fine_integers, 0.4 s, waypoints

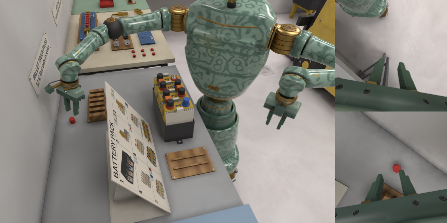R 629 -492 80, 19 -8 -98, -6 -100 7, 36. L 364 300 118, 0 0 -100, 17 99 0, 32. Base. Camera 1128 207 772, -66 -32 -68, -44 90 1
62911,-49202,8016,30534,-823,2914,3571,36401,30046,11753,2652,31283,-10,3190,0,0,0

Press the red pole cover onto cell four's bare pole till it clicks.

63049,-49569,7405,27650,10915,1675,3571,36414,30052,11742,2652,31282,-9,3189,-1,2,0
